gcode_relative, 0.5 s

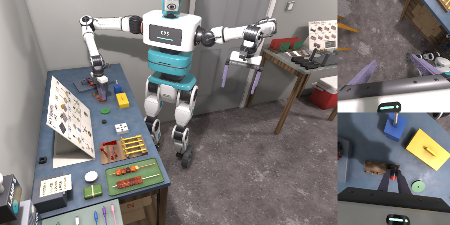R 347 -349 29, 0 1 -100, 40 92 0, 25. L 350 472 325, 0 0 -100, 0 -100 0, 128. Base. Camera 1355 487 871, -75 -27 -60, -37 93 5

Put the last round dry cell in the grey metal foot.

T1 G91 G1 X-20.2 Y-26.7 Z45.4 A-0.1 B-0.1 C-1.4 S0.0
